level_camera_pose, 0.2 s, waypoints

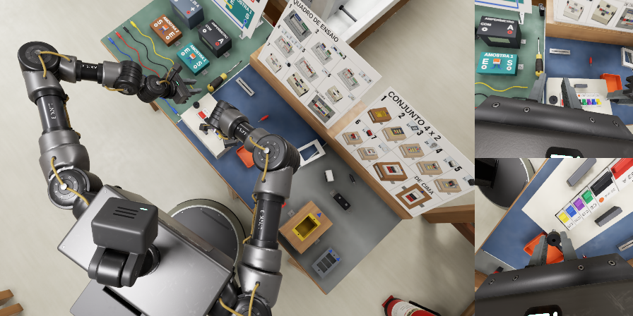R -35 1211 339, 0 100 0, -20 0 98, 26. L -157 1126 516, 61 71 37, 52 0 -85, 31. Base. Camera 2184, 0 98 21, 100 0 0
R491803335500600500480500598026 L461781379561571537552500415031 B500500500

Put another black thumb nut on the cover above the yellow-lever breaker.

R491804335500600500480500598013 L461781379561571536552499414031
